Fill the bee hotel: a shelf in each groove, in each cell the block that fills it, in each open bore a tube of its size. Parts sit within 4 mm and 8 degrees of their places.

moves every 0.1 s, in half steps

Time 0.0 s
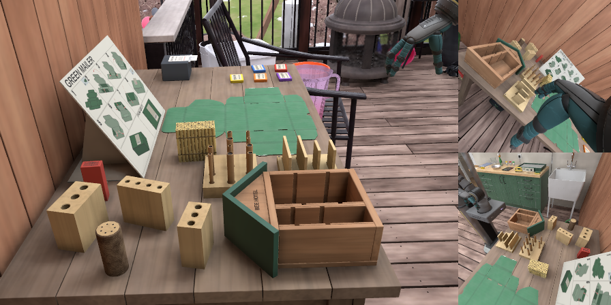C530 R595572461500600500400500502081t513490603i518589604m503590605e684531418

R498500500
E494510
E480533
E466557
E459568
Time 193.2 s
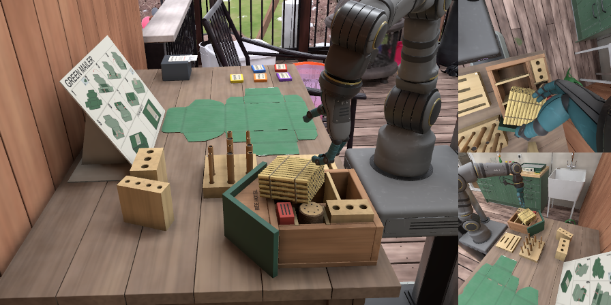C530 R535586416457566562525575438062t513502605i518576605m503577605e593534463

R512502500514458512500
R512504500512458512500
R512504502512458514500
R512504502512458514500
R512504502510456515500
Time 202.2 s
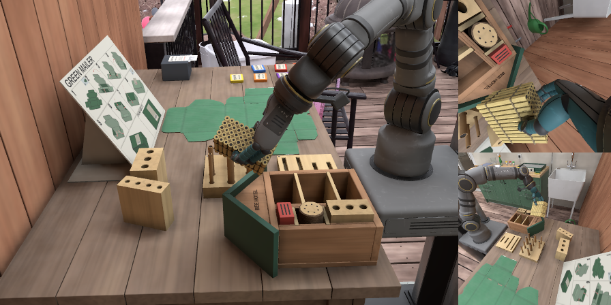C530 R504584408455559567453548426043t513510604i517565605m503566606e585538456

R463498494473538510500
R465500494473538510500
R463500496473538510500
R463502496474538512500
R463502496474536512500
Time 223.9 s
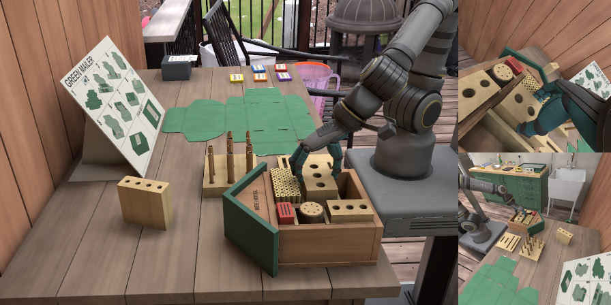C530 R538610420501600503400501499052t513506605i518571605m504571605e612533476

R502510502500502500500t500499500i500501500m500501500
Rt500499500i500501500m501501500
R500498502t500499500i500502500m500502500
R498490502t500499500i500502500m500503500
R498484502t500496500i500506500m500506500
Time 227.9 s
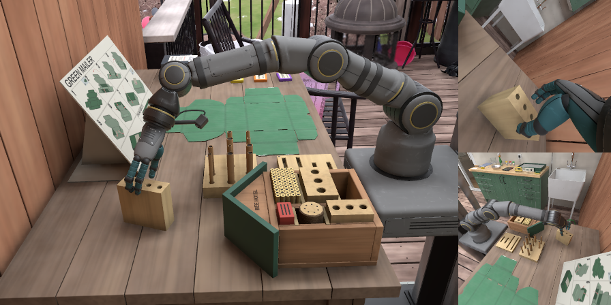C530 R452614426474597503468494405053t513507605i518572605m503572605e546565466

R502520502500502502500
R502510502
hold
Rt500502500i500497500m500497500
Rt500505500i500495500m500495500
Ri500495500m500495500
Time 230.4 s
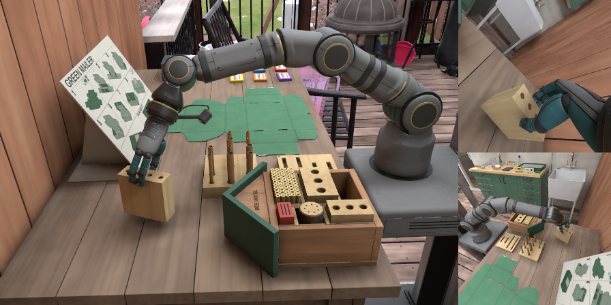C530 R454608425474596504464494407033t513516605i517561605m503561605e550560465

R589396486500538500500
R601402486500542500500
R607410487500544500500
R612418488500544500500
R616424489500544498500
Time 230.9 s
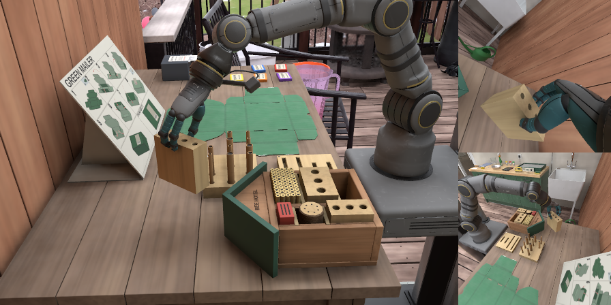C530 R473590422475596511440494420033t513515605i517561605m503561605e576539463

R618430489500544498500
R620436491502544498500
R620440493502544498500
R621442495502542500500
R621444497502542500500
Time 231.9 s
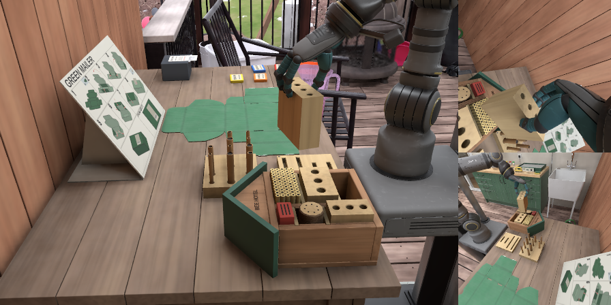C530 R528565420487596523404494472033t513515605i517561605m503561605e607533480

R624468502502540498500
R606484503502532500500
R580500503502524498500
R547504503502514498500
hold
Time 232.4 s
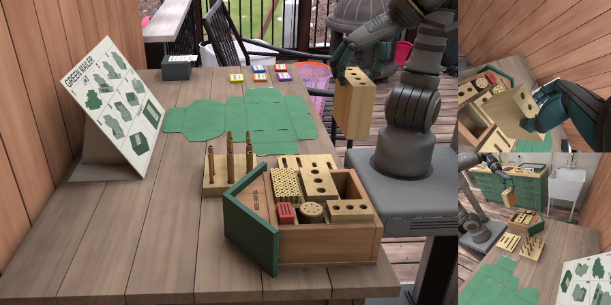C530 R552561420494596526400494497033t513515605i517561605m503561605e611534482

R504500501
hold
hold
hold
R498506502e496508501
R498520502e496522501
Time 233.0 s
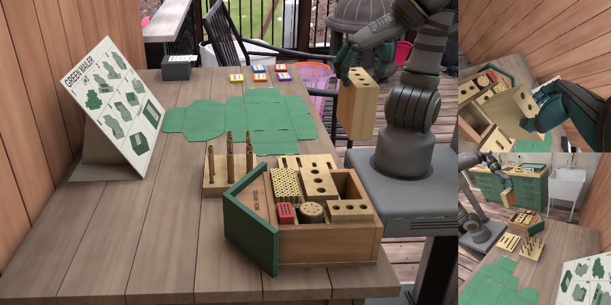C530 R553561420494596526400495497033t513515605i517561605m503561605e611534482

R498538502e496538501
R498554500e498548502
R498560500e500552502
R498558502e502552502
R498552502e502552500
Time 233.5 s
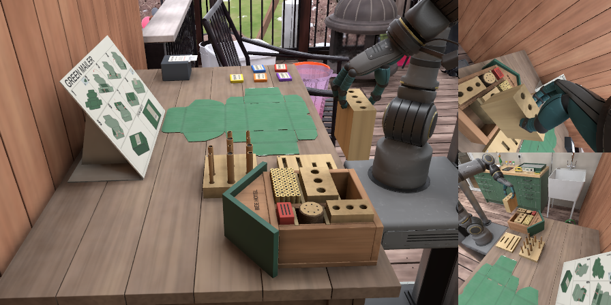C530 R553573420494596526400495497033t513515605i517561605m503561605e611544482

R498550502e500552500
R498550502e500552500
R498550502e500552500
R498548502e500552500
R498540500e498552498
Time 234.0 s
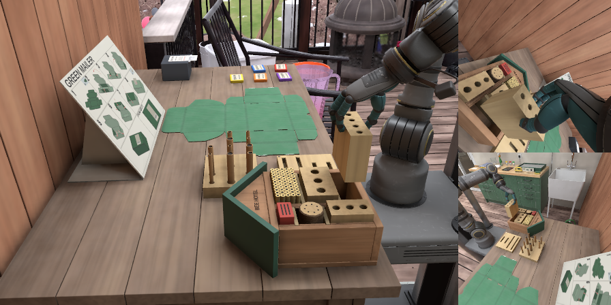C530 R553584420494596526400495497033t513515605i517561605m503561605e611555482

R498524500e498538498
hold
hold
R498500502
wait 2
R498504502
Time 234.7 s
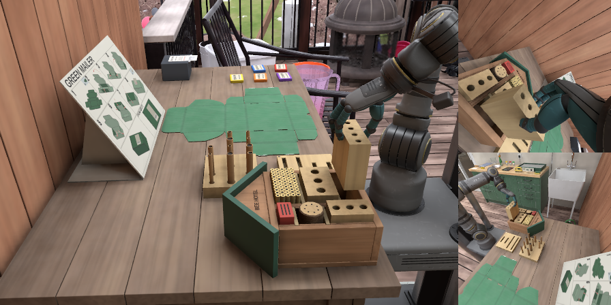C530 R553587420494596526400495497033t513515605i517561605m503561605e611560482

R498522500
R496540499
R496544499
R498536500
hold
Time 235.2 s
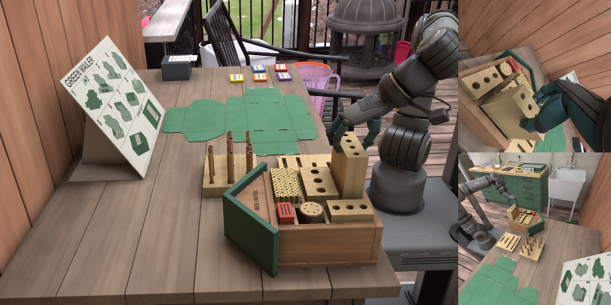C530 R552594420494596527400495497033t513515605i517561605m503561605e611560483

R498508502
hold
hold
hold
R498522502
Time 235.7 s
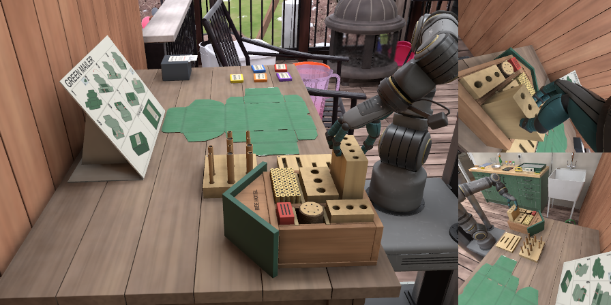C530 R552596420494596526400495497033t513515605i517561605m503561605e611560483

R500548500
R500570500
R498576500
R498562502
R498544502t500515497i500490498m500495499
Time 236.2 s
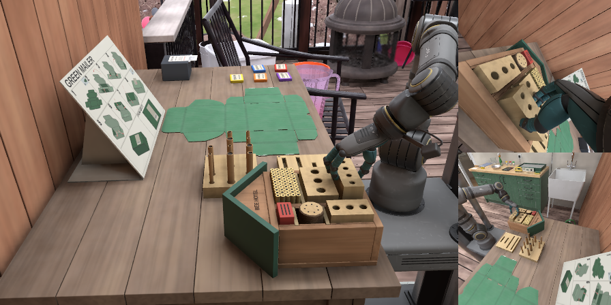C530 R552610420494596527400495498033t513515605i517561605m503561605e612560483

R500522502t500505500i500497500m500498500
R502508502t500499500i500501500m500501500
Rt500499500i500502500
R500498502t500499500i500503500m500502500
R498492502t500498500i500503500m500503500
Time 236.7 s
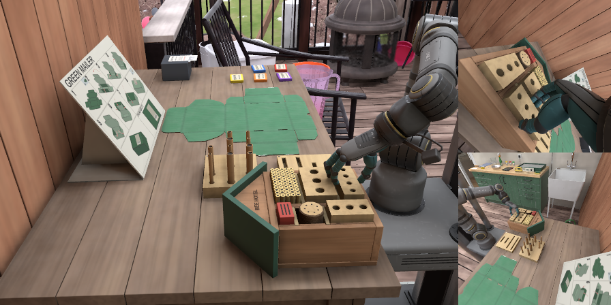C530 R553612420494596526400495497038t513513605i517563605m503563605e612560483

R498484502t500496500i500506500m500505500
Rt500498500i500506500
hold
Ri500503500
Ri501500500
Ri500499500
R496496503
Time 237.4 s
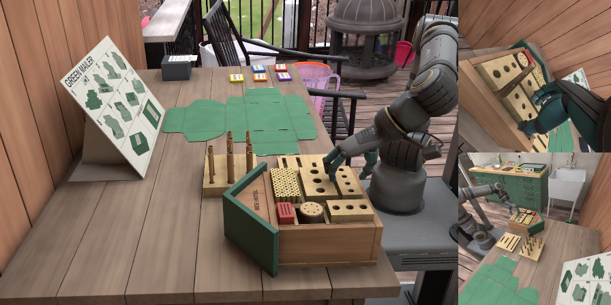C530 R553610420494596526400495497045t513511605i518569605m503568605e612560483

R484484511498502498500
R467472524494502499500t500503500i500497500m500497500
R438470544489500498500t500508500i500492500m500491500
R411474561485500496500t500506500i500494500m500494500
R394482574483500497500t500506499m500498499
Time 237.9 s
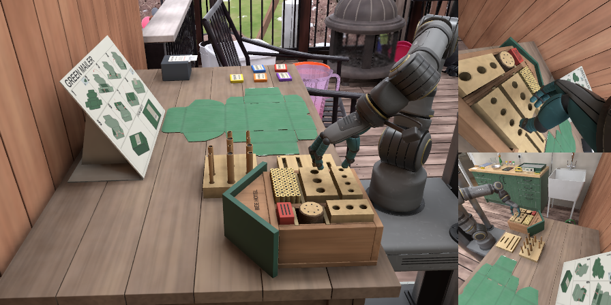C530 R544605426496598521400497498033t513516605i518562605m503561605e614561486

R389488579481500497500t500502500i500498500m500498500e496504515
R389494579481500497500t500504500i500494500m500495500
R387500579481500497500t500504500i500495500
R387508579481502497500t500504499i500497499m500499499
R391512576482502499500t501512497i500493498m500497499
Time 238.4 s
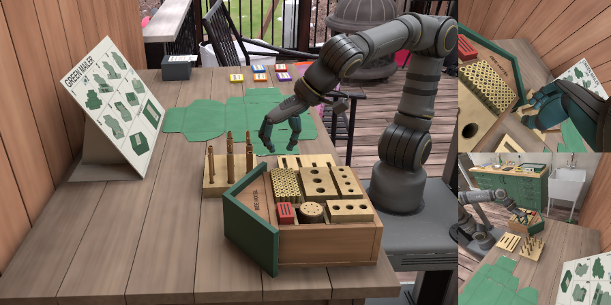C530 R520604442500600507400500499023t513521604i517556605m503557605e611561486

R411520563486502500500t500502500i500498500m500499500
R435524547490500500500t500505499i500496500m500497500
R464518526t499495501i500503501m500501501
hold
hold
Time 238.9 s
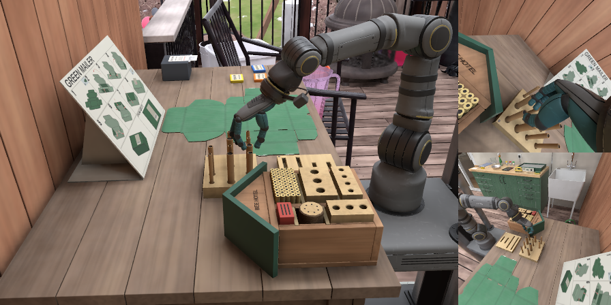C530 R507608451501600500400501499019t513524604i517555605m503556605e606560483

hold
hold
hold
R500502500
hold
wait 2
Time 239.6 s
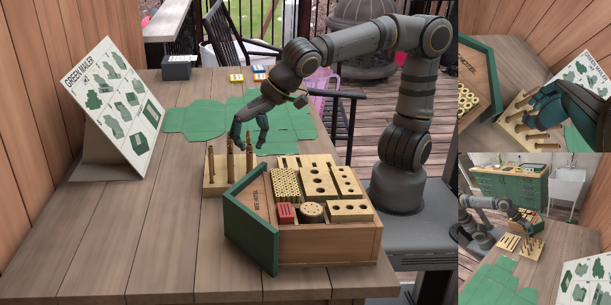C530 R507608451501600500400501499021t513522604i518556605m503556605e606560483

R500514498
R500528498
R500536498500500502500
R500534500
R500522500
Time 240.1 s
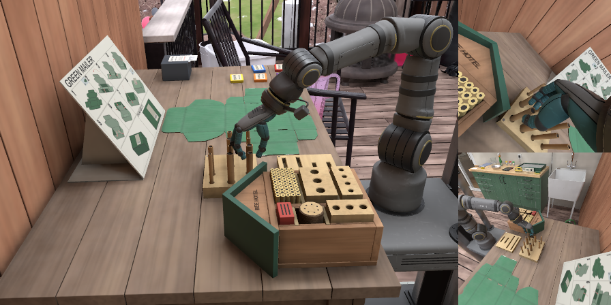C530 R507614450500600500400500499021t513522604i518556605m503556605e606560483

hold
hold
Rt500502500i500497500m500497500
R498500502t500504500i500495500m500495500
Rt500504500i500495500m500494500
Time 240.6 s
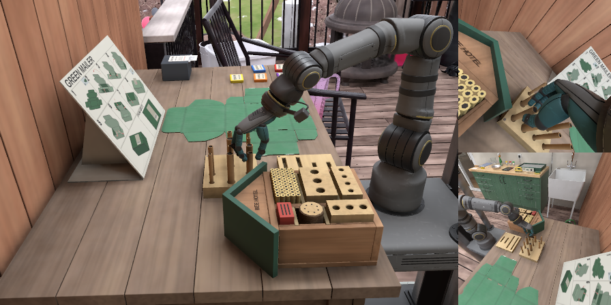C530 R507615450500600500400500499017t513524604i517553605m503554606e606560483

Rt500504500i500495500m500494500
Rt500503500i500495500m500494500
Rt500503501i500495500m500494500
Rt500504501i500494500m500494500
Rt500499500i500494500m500499499
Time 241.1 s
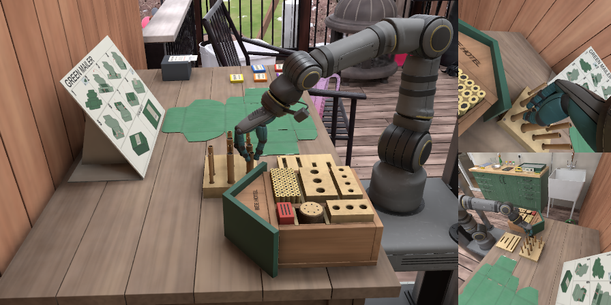C530 R507615451500600500400500499006t513527605i518546606m503546606e606560483

Rt500503499i500499499m501499499
hold
hold
hold
hold
hold
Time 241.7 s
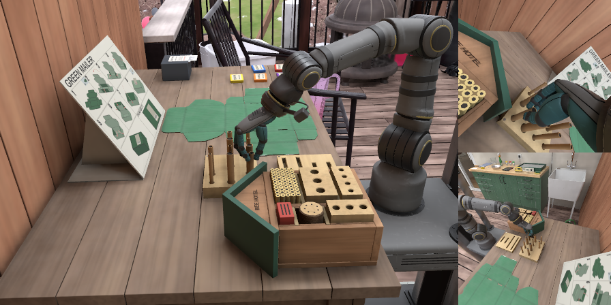C530 R507615451500600500400500499006t513528605i518546605m504547606e606560483

R498468500
R498434500
R500398500
R504380497
R517380481
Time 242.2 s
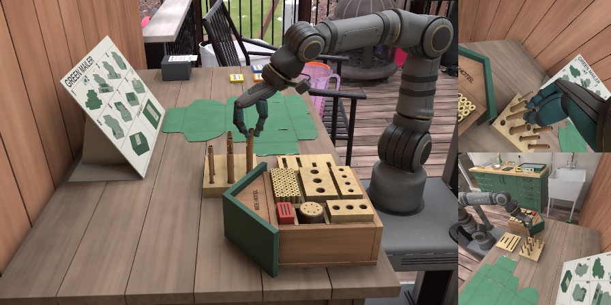C530 R507597450499600500400499499006t513528605i518546605m504547606e606560483

R536390460
R558414436
R574436419e505500505
R584460407
R590474402
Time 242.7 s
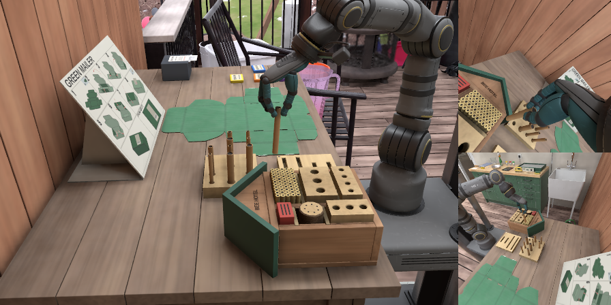C530 R520582436499600500400499499006t513528605i518546605m504547606e607560483

R591488400
R591496400
R589504400
R589510400
R589518400
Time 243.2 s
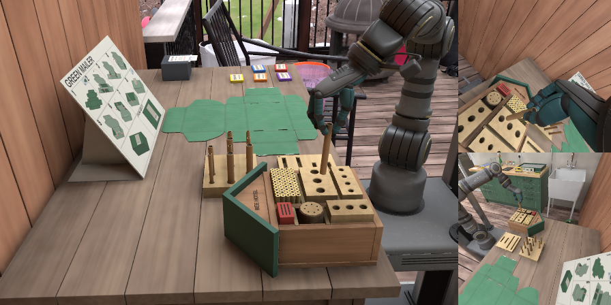C530 R542581412499600500400499499006t513528605i518546605m504547606e607559480

R586524405
R571530424
R550530445
R528522471
R510510488
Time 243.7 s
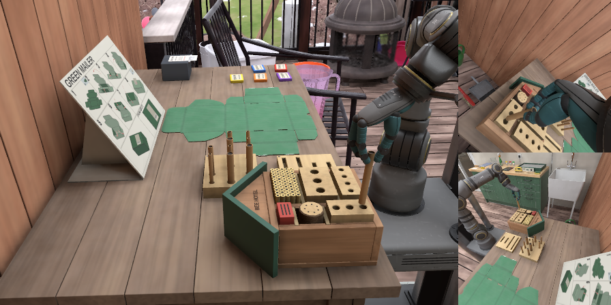C530 R555587398499600500400499499006t513528605i518546605m504547606e604559474

R502502498
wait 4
R496498503
R497498505
hold
hold
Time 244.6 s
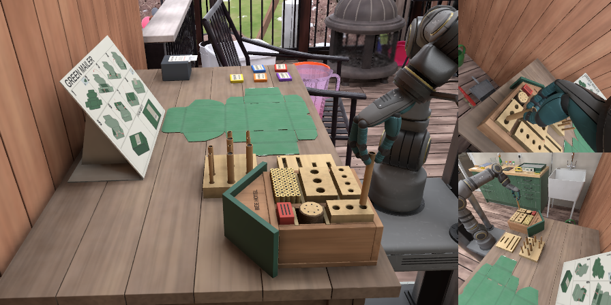C530 R555587398500600500400500499006t513528605i518546605m504547606e604559474

hold
R496502501503500495500
R496504501507500491500
R496512501507500491500
R498520500
hold
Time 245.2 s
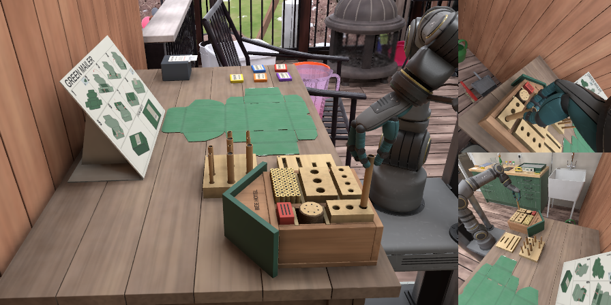C530 R554589398504600504400504499006t513528605i518546605m504547606e603559472

R498508502
R498502502
hold
hold
R498526502
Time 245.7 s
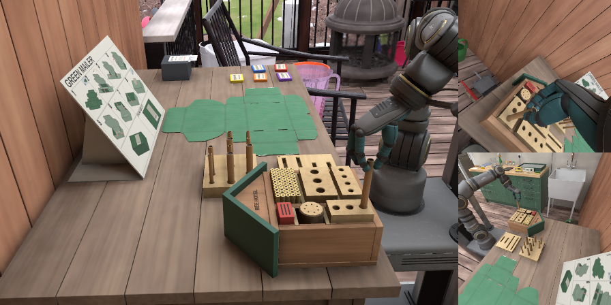C530 R554590398504600504400504499006t513528605i518546605m504547606e603559472

R498554502
R498578502
R498582502
R500568502
R500548502500500500500t500502499
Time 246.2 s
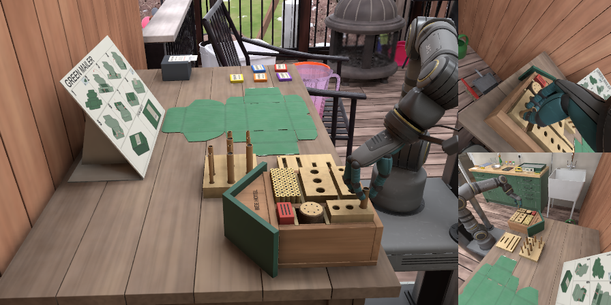C530 R555606398504600504400504499006t513528605i518546605m504547606e604559474

R498526502t500501500m500499500
Rt500499500i500501500m500501500
R498502502t500499500i500502500m500502500
Rt500498500i500503500m500502500
Rt500497500i500503500m500503500
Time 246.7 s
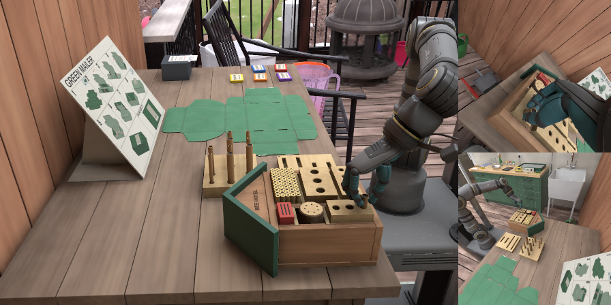C530 R555608398504600504400504499010t513526605i518548605m504549606e604559474

Rt500494500i500506500m500507500
Rt500496499i500507500m500508499
Rm500505499
Rt500500499
Rt500501500
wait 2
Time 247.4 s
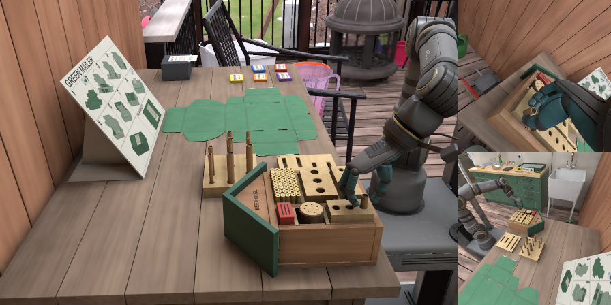C530 R555608398504600504400504499021t513522604i518556605m504556605e604559474

R496478501
R490456502
R465448508500496500500
R434454515498492500500
R403466524498490502500
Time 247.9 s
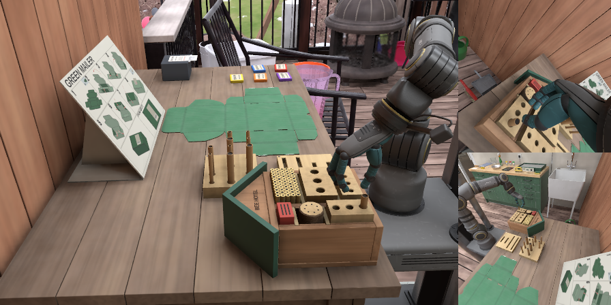C530 R550601399504600504400504497021t513523604i518556605m504556605e604559473

R385476531498488502500
R376486536498486502500
R375492541498484502500
R376496546498484502500
R379498552498484502500
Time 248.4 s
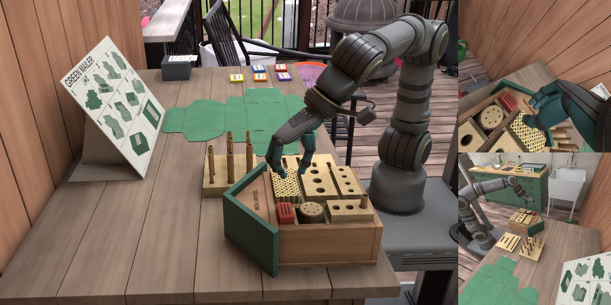C530 R521597407503600503401503485021t513523604i518556605m504556605e599559470

R384502561498482502500
R387504567498482502500
R393506576498480502500
R400510583498480502500
R410514596496478503500
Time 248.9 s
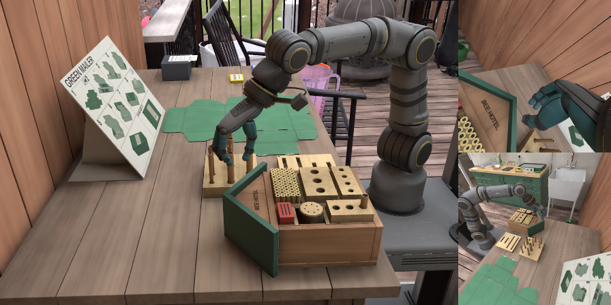C530 R497599423502600503404502471021t513523604i518556605m504556605e591560467

R422516604496478503500
R435518612496478503500
R448520616498478502500
R465524621498478502500
R477528619498480502500
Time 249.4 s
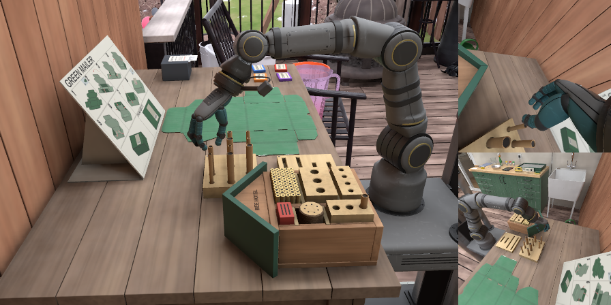C530 R485604447500600501411500455021t513523604i518556605m504556605e585561470

R490530599498484500500
R498528573498488500500
R500520540
hold
hold
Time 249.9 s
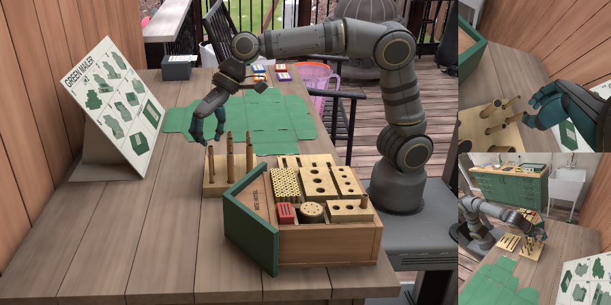C530 R485608460500600499414500449021t513523604i518556605m504556605e584562473

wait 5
R500500500
hold
hold
R502514502
R503528504502500500500
R503536504
